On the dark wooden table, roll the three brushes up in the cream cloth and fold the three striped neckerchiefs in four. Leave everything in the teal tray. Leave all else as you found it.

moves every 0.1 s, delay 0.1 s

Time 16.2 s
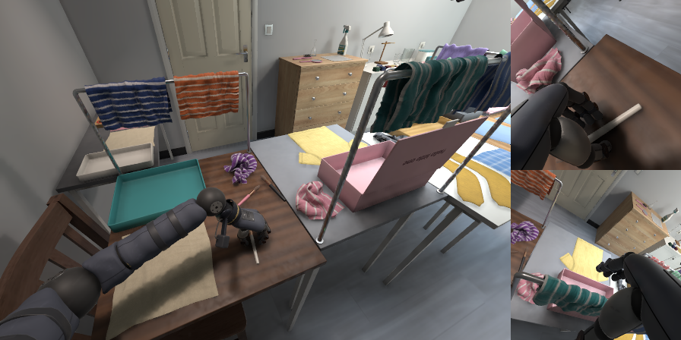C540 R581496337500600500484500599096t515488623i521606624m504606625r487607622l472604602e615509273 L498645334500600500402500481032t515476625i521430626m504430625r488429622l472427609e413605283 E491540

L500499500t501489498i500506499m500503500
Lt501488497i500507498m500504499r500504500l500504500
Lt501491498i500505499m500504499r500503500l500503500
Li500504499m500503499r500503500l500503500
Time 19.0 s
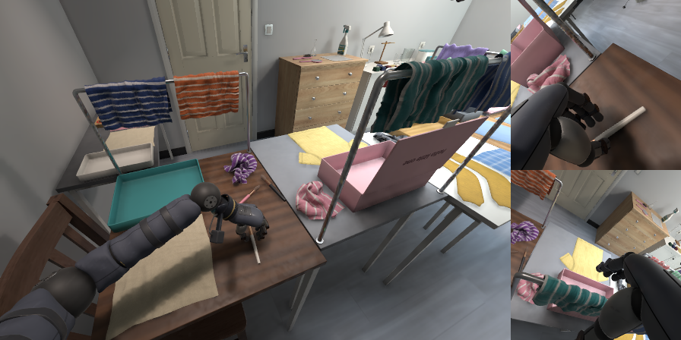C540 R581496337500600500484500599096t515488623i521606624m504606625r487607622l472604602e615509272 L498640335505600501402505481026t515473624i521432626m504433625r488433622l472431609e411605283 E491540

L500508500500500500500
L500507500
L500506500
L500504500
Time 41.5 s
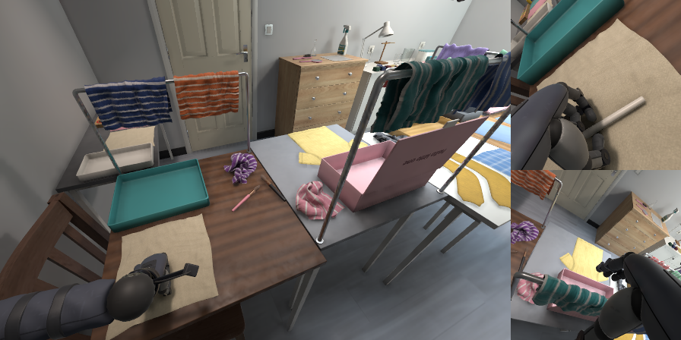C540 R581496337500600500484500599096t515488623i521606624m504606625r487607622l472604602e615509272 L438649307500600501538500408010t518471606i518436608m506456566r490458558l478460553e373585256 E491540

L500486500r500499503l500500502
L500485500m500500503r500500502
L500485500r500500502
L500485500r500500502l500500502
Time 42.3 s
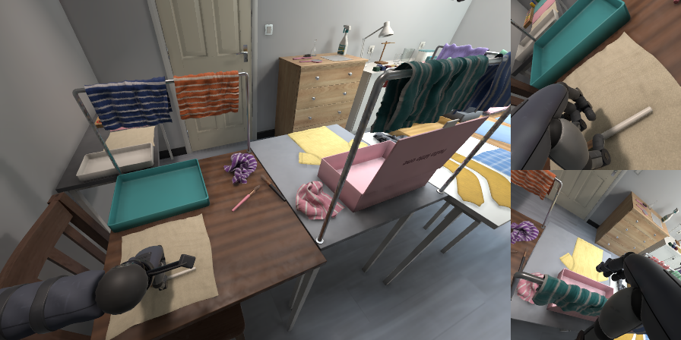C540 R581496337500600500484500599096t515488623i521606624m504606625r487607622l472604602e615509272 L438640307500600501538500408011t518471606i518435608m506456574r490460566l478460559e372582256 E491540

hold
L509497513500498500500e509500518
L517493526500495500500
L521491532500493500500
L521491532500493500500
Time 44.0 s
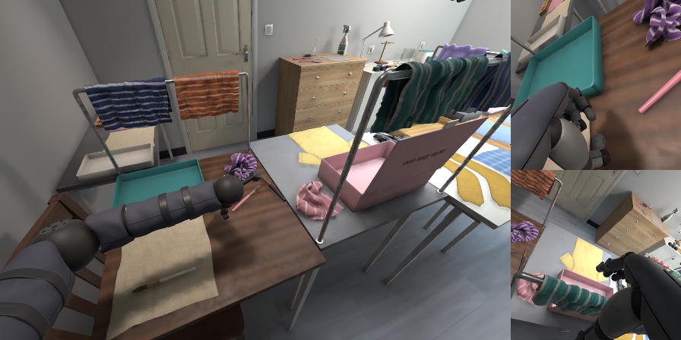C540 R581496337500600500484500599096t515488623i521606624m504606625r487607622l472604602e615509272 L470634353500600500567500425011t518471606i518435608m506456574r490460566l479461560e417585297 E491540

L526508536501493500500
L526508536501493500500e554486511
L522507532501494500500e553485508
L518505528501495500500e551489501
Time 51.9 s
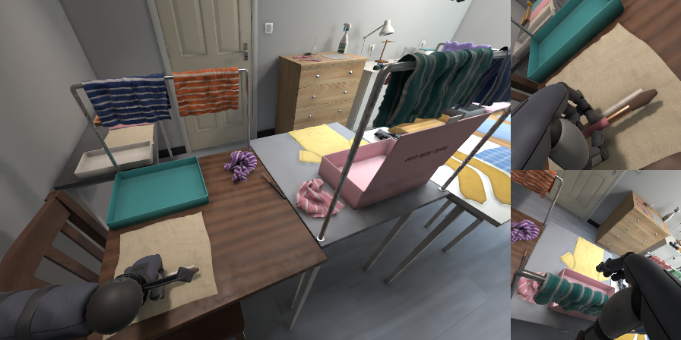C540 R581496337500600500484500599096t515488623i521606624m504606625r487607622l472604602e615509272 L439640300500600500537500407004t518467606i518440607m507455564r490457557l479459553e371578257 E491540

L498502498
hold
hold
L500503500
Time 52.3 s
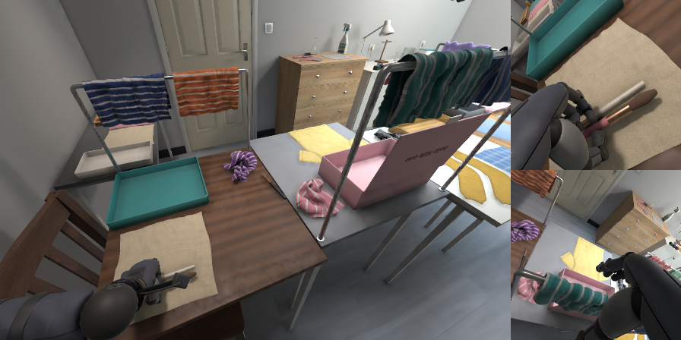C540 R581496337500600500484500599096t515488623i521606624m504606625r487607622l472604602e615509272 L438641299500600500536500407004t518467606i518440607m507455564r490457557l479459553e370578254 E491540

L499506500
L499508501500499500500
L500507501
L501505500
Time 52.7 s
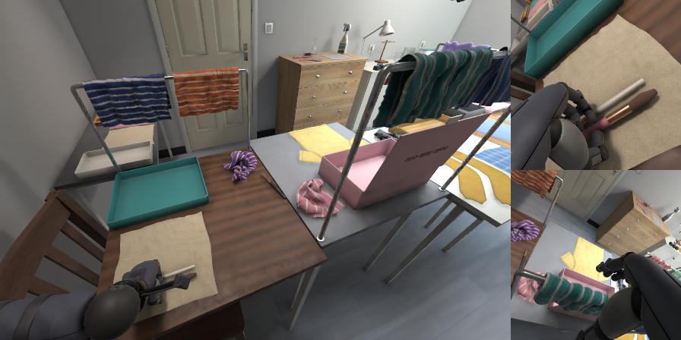C540 R581496337500600500484500599096t515488623i521606624m504606625r487607622l472604602e615509272 L438644299500600500537500407004t518467606i518440607m507455564r490457557l479459553e370579254 E491540

L500503500
L500503500
L500504499
L500505499
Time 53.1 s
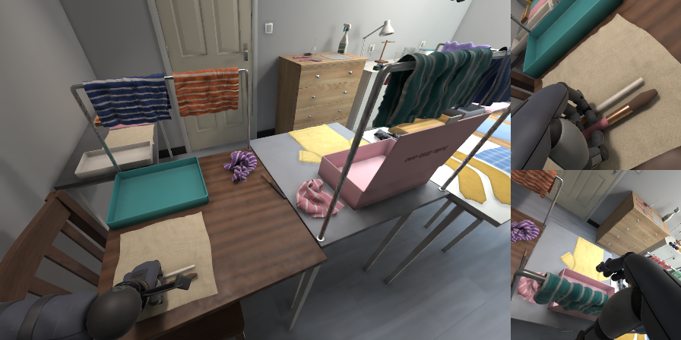C540 R581496337500600500484500599096t515488623i521606624m504606625r487607622l472604602e615509273 L438645300500600500537500407004t518467606i518440607m507455564r490457557l479459553e370580254 E491540

L500505499
hold
hold
hold
L500505499t500498499i500501500
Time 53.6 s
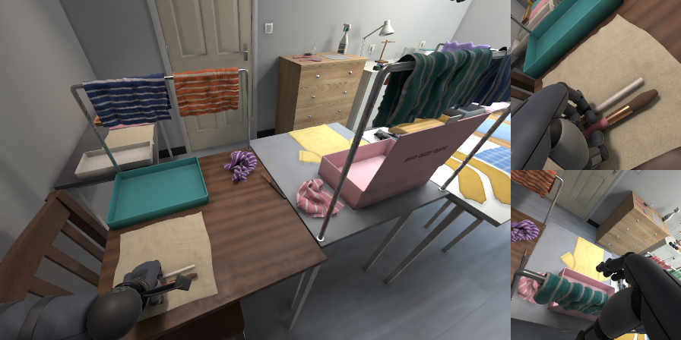C540 R581496337500600500484500599096t515488623i521606624m504606625r487607622l472604602e615509273 L438645300500600501537501407004t518467606i518441606m507455564r490457557l479459553e370580254 E491540

Lt500499500i500499500
Lt500502500i500498500
Lt500504501i499497500
Lt500504500i499496501
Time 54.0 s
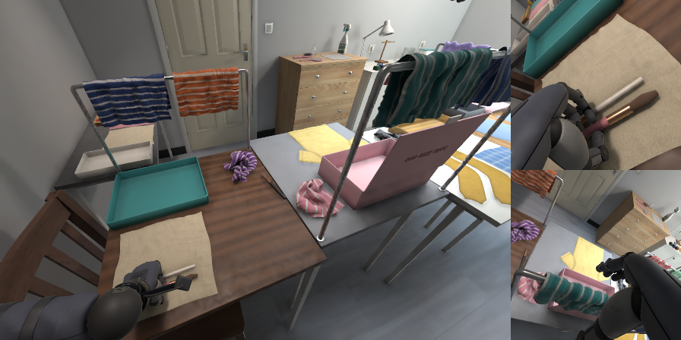C540 R581496337500600500484500599096t515488623i521606624m504606625r487607622l472604602e615509273 L438645300500600501537501407006t518468606i518440605m507455564r490457557l479459553e370580254 E491540

hold
hold
Li499496502
L499502500i499496503
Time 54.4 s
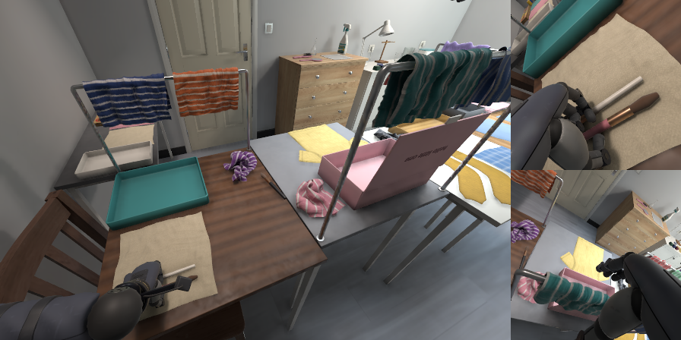C540 R581496337500600500484500599096t515488623i521606624m504606625r487607622l472604602e614509273 L438645300500600501537501407010t518472607i518439605m507455564r490457557l479459553e370581254 E491540

L499498500i499496503
L499495500i499496503
L499492500
L500490500i500501500m500501504r500502503l500501502
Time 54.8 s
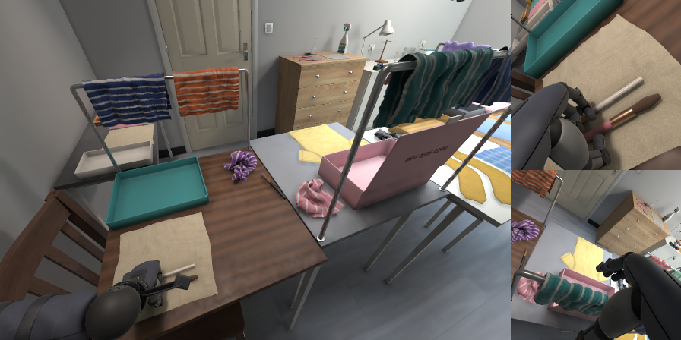C540 R581496337500600500484500599096t515488623i521606624m504606625r487607622l472604602e615509272 L438643299500600500537500407012t518472607i517434608m507455564r490457557l479459553e370580254 E491540

L500490500i500501500m500500506r500502504l500501504
L501489504500502500500i500500499m500500506r500501504l500501503
L503488510500506500500i500499500m500500505
L504487514500509500500t500501500m500501504r500500502l500500502e499488504
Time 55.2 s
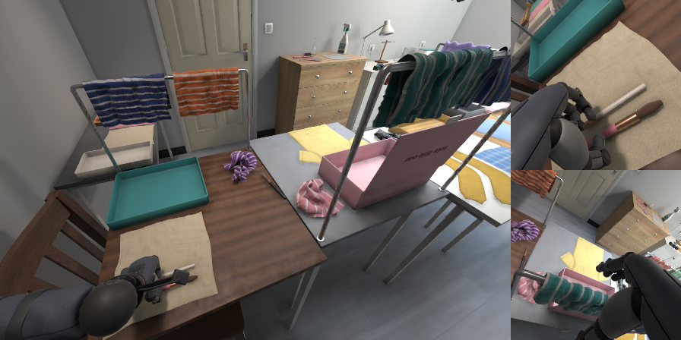C540 R581496337500600500484500599096t515488623i521606624m504606625r487607622l472604602e615509272 L438639301500600500535500406012t518472607i518435607m507456570r490459561l478460556e370578254 E491540

L505487515500509500500i500499501m500501503r500500502e499488505
L505487515500510500500i500499500r500500502e499488504
L505486515500510500500t499501500r500500502l501500502
L503489512500507500500r500500502
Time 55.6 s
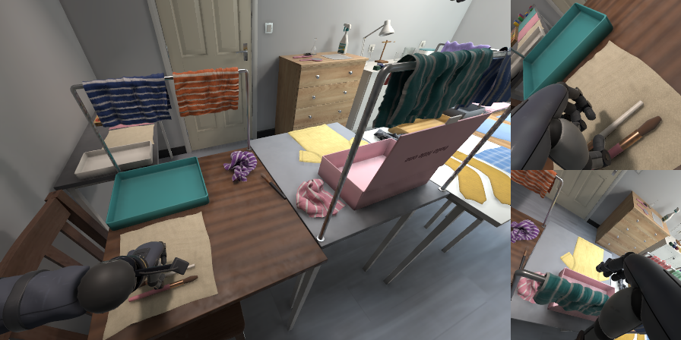C540 R581496337500600500484500599096t515488623i521606624m504606625r487607622l472604602e615509272 L440633307500600500521500402012t518473607i518434608m507457574r490459564l478460558e369573256 E491540

L502495506500504500500
Lr500501501
L500500499
hold
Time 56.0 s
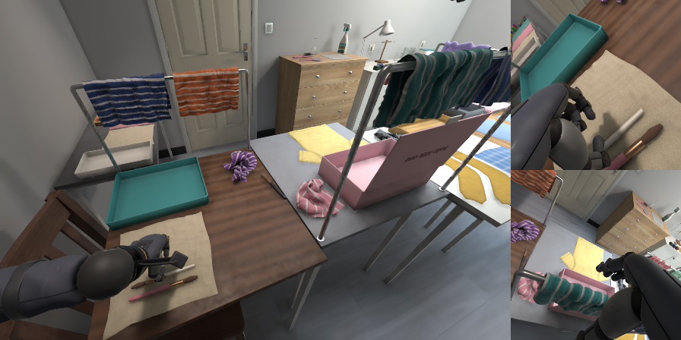C540 R581496337500600500484500599096t515488623i521606624m504606625r487607622l472604602e615509272 L441631309500600500515500401013t517473607i518433607m507457574r490460566l479461559e369571257 E491540

hold
B500500498
B500500490
B500500475
B500500457
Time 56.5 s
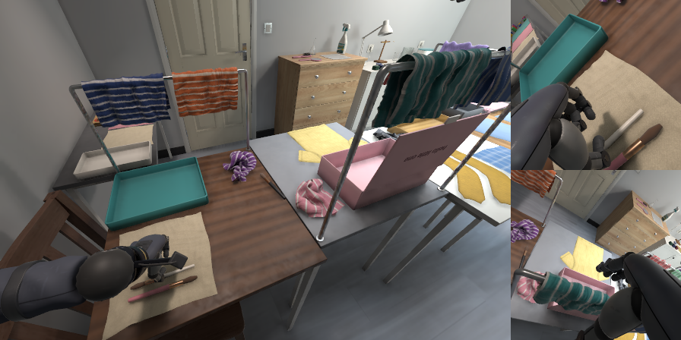C540 R581496337500600500484500599096t515488623i521606624m504606625r487607622l472604602e615509272 L441631309500600500516500401013t517473607i518433607m507457574r490460566l479461559e369571256 E491540

R503500499 B500500443
L502499500 B500500436
B500500435
B500500439
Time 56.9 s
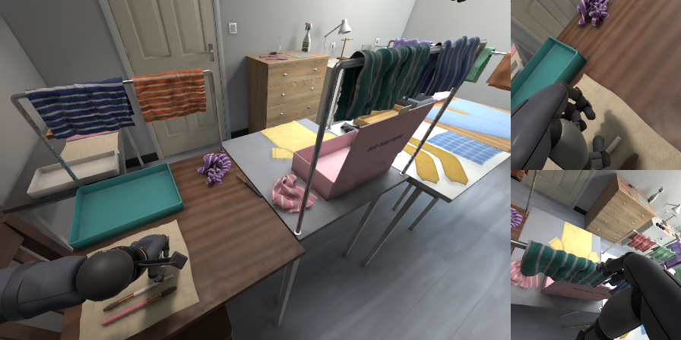C540 R581496337500600500484500599096t515488623i521606624m504606625r487607622l472604602e615509272 L441631309500600500516500401013t517473607i518433607m507457574r490460566l479461559e369571257 E491540

B500500448
B500500462
B500500479
R498500500
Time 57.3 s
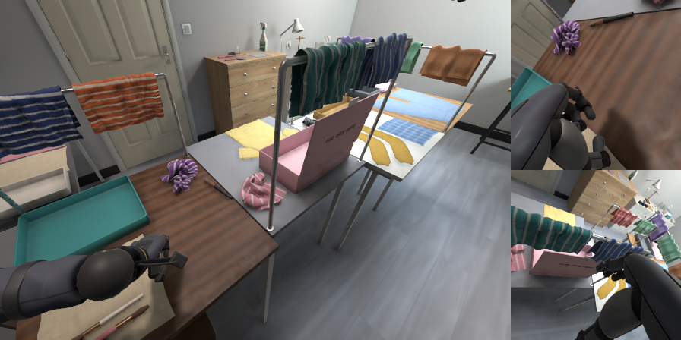C540 R581496337500600500484500599096t515488623i521606624m504606625r487607622l472604602e615509272 L441631309500600500516500401013t517473607i518433607m507457574r490460566l479461559e369571257 E491540

R497500501 L498501500
hold
hold
hold
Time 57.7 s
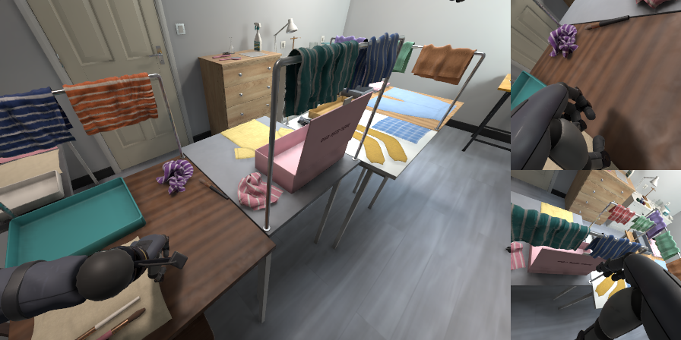C540 R581496337500600500484500599096t515488623i521606624m504606625r487607622l472604602e615509272 L441631309500600500516500401013t517473607i518433607m507457574r490460566l479461559e369571257 E491540

hold
hold
hold
L503498516500505500500
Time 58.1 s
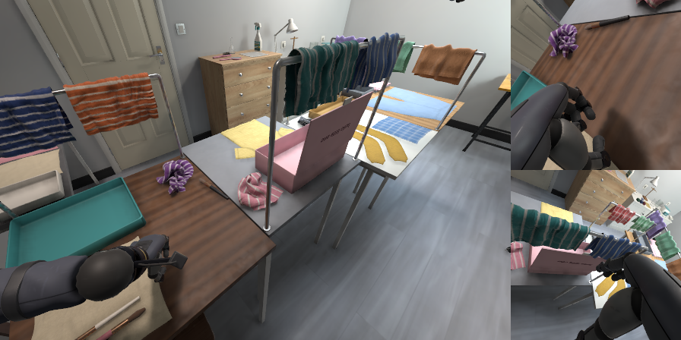C540 R581497337500600500484500599096t515488623i521606624m504606625r487607622l472604602e615509272 L441631309500600500516500401013t517473607i518433607m507457574r490460566l479461559e369571257 E491540

L506497532500510500500
L507496539500512500500
L508497538500512500500i500499500
L507496538501512500500e508493517
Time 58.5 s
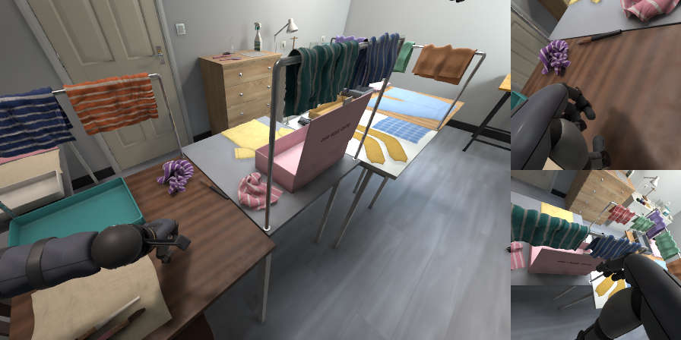C540 R581497337500600500484500599096t515488623i521606624m504606625r487607622l472604602e615509272 L443630320500600499504499400013t517473607i518433607m507457574r490460566l479461559e371570261 E491540

L507496538501512499500
L507496538501512499500
L507496537500512500500
L507496538500512500500
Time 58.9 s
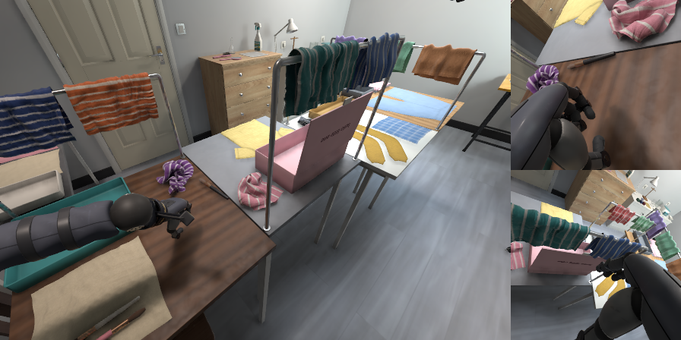C540 R581496337500600500484500599096t515488623i521606624m504606625r487607622l472604602e615509272 L446629339500600500484500401014t517473607i517432607m507457574r490460566l479461559e375568269 E491540

L508497538501512500500
L508501538501512500500e517498521
L508506538501511500500e519497522
L508508538501511500500e521500522
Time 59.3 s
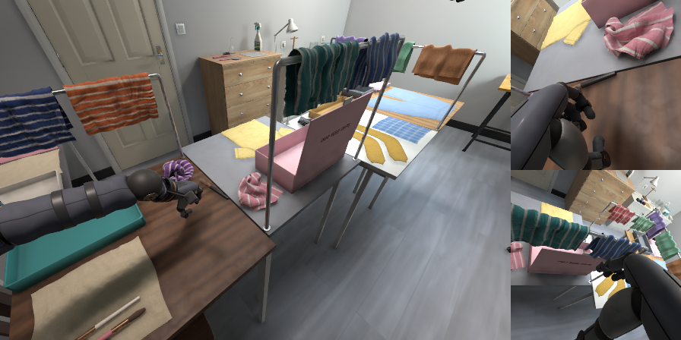C540 R581496337500600500484500599096t515488623i521606624m504606625r487607622l472604602e615509272 L450628355500600499466499406014t517473607i517432607m507457574r490460566l479461559e382567277 E491540

L508508537500511500500
L508508538500511500500
L508509538501511500500
L507509538501511500500
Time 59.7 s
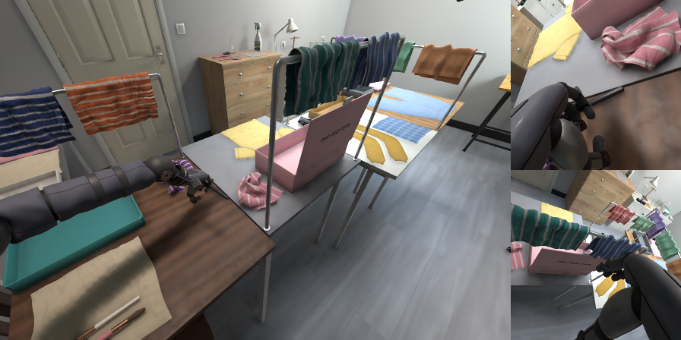C540 R581496337500600500484500599096t515488623i521606624m504606625r487607622l472604602e615509272 L453632372500600499451499413014t517473607i517432607m507457574r490460566l479461559e392568287 E491540

L507508538501511500500
L507507536501510500500
L506507534501510500500
L504506523501507501500
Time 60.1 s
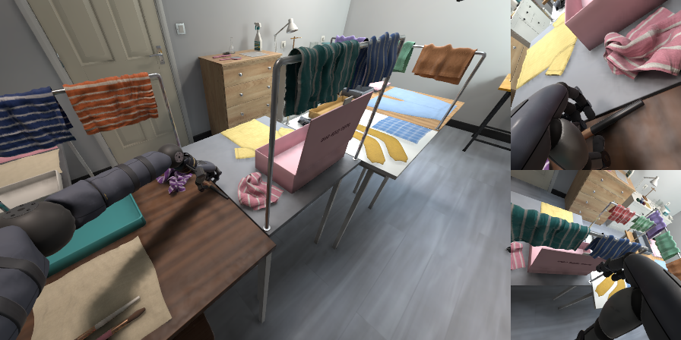C540 R581496337500600500484500599096t515488623i521606624m504606625r487607622l472604602e615509272 L457635388501600499438500422014t517473607i517432607m507457574r490460566l479461559e409573297 E491540

L502503510501503501500
L498500502
hold
hold
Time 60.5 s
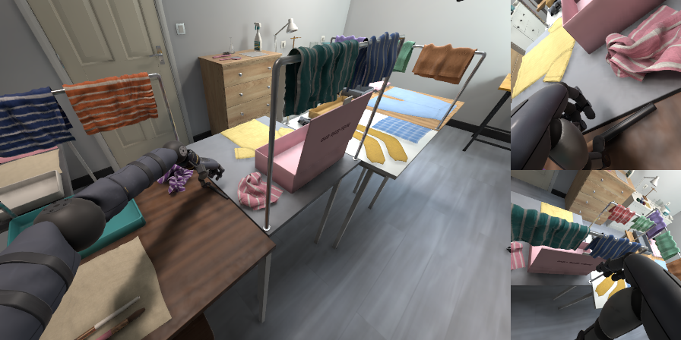C540 R581496337500600500484500599096t515488623i521606624m504606625r487607622l472604602e614509272 L458636392500600500434500425014t517473607i517432607m507457574r490460566l479461559e419575300 E491540

hold
L500505500
L500510500
L499512499
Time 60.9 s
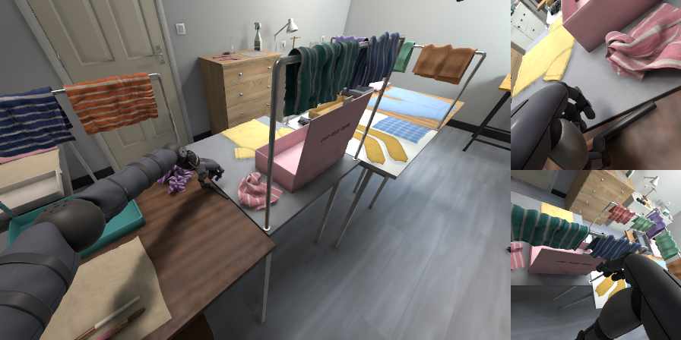C540 R581496337500600500484500599096t515488623i521606624m504606625r487607622l472604602e614509272 L457638392500600500434500425014t517473607i517432607m507457574r490460566l479461559e419576300 E491540

L499512500
L499511500
L500511499
L499508500
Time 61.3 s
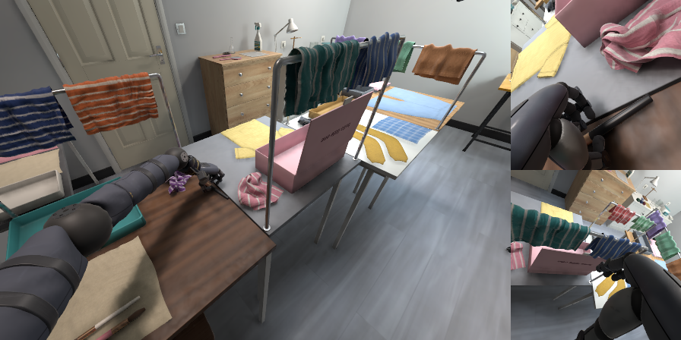C540 R581496337500600500484500599096t515488623i521606624m504606625r487607622l472604602e614509272 L457643392500600500434500425014t517473607i517432607m507457574r490460566l479461559e421579300 E491540

L500505500
L500503500
L500504500
L500504500
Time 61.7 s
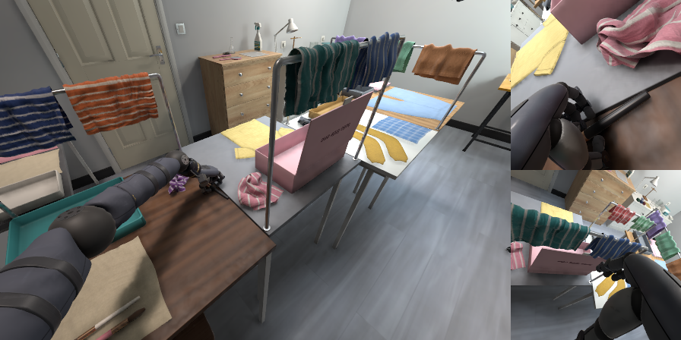C540 R581496337500600500484500599096t515488623i521606624m504606625r487607622l472604602e614509272 L457645392500600500434500425014t517473607i517432607m507457574r490460566l479461559e422580300 E491540

L500504500
L500502500
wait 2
Lt500495500i500505501
hold
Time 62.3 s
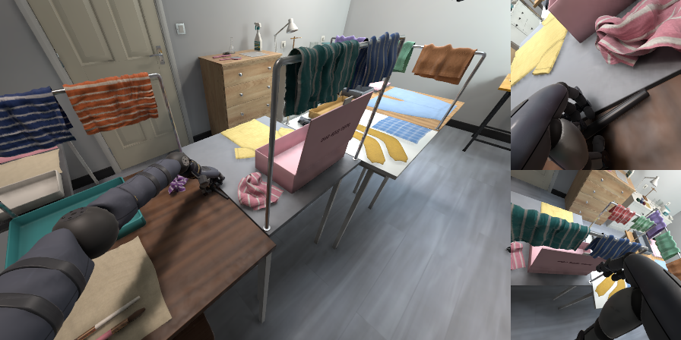C540 R581496337500600500484500599096t515488623i521606624m504606625r487607622l472604602e614509272 L457646392500600500434500425014t517473607i518432607m507457574r490460566l479461559e423581300 E491540

Li500505500
Lt500501500i500501500
Lt501500498i501503498m500500499r500500499
Lt501498498i501504498m500500497r500500497l500500497
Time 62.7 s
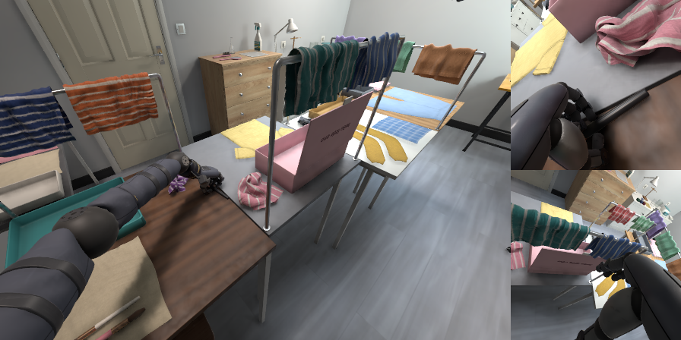C540 R581496337500600500484500599096t515488623i521606624m504606625r487607622l472604602e614509272 L457646392500600500434500425009t517470607i518436608m507457574r490460566l479461559e423581300 E491540

hold
Lt500496499m500500497r500500497
Li500504499m500500497r500500497l501499498
Lm500500497l501499498
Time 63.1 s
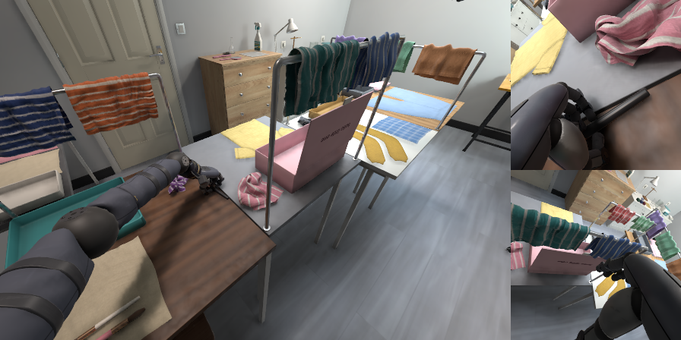C540 R581496337500600500484500599096t515488623i521606624m504606625r487607622l472604602e614509272 L457646392500600500434500425008t518470606i518437607m507457571r490460563l479461556e423581300 E491540

Lm500500497r500500497l500499498
hold
Lt500497499i500503499m500500497r500499498l500500498
Lm500499498l500499498
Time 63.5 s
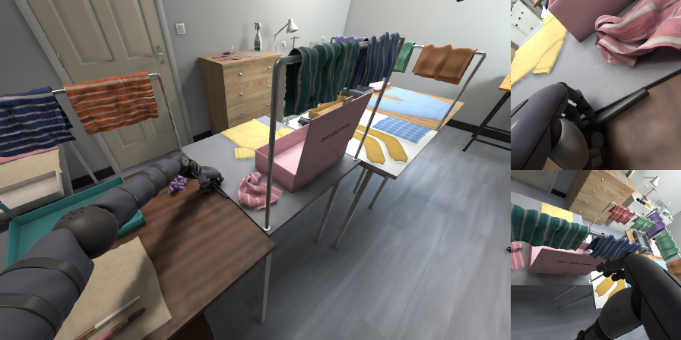C540 R581496337500600500484500599096t515488623i521606624m504606625r487607622l472604602e614509272 L457646392500600500434500425006t518469606i518439607m507457567r490460559l479459554e423581300 E491540

Lm500499498
Lt500497499i500504499r499499499
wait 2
L500496500
L500492500
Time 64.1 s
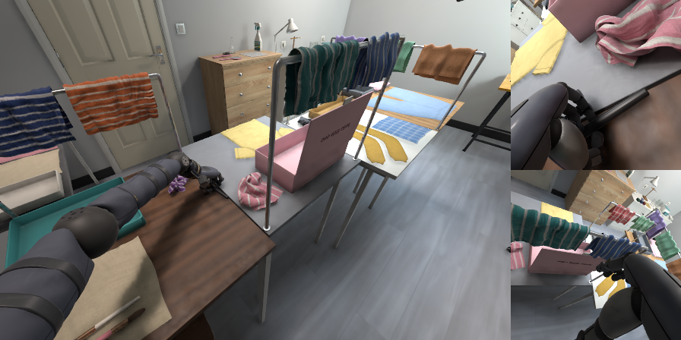C540 R581496337500600500484500599096t515488623i521606624m504606625r487607622l472604602e614509272 L457646392500600500434500425006t517468606i518439608m507456564r490459558l478458552e423581300 E491540

L500490500
L500490499
L499490500e496492502
L499490500
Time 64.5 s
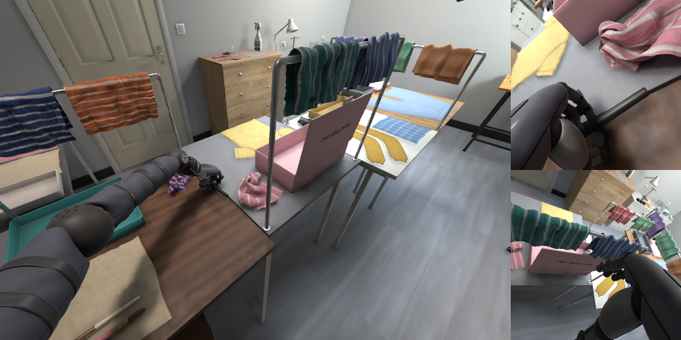C540 R581496337500600500484500599096t515488623i521606624m504606625r487607622l472604602e614509272 L457643392500600500434500425006t517468606i518439608m507456564r490459558l478458552e421579300 E491540

L499489496
L497487491
L496485490
L496486490
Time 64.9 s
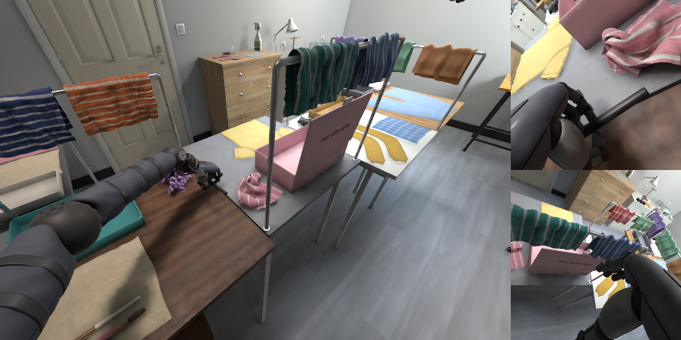C540 R581497337500600500484500599096t515488623i521606624m504606625r487607622l472604602e615509272 L456638390500600500434500424006t517468606i518439608m507456564r490459558l478458552e416576299 E491540

L496486490
L497487491
L498492494
hold
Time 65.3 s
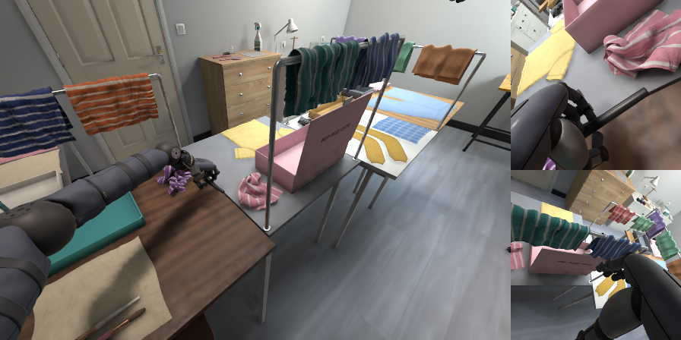C540 R581497337500600500484500599096t515488623i521606624m504606625r487607622l472604602e615509272 L455632386500600501434500424006t517468606i518439608m507456564r490459558l478458552e408573296 E491540

hold
hold
B498500503
B494500513
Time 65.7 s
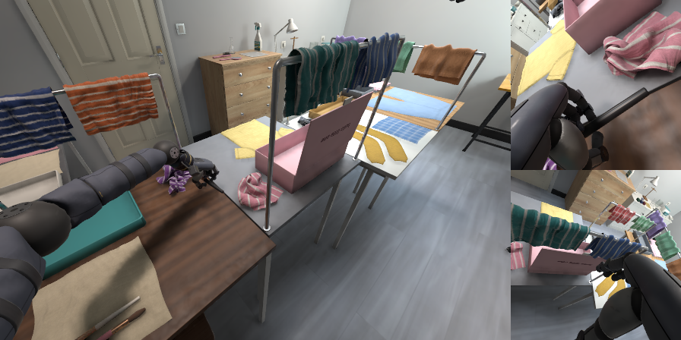C540 R581497337500600500484500599096t515488623i521606624m504606625r487607622l472604602e615509272 L455632385500600500434500425006t517468606i518439608m507456564r490459558l478458552e407573296 E491540

B487500528
R498499498 L498498499 B480499543
L497498498 B475499554
R497498498 B471498563
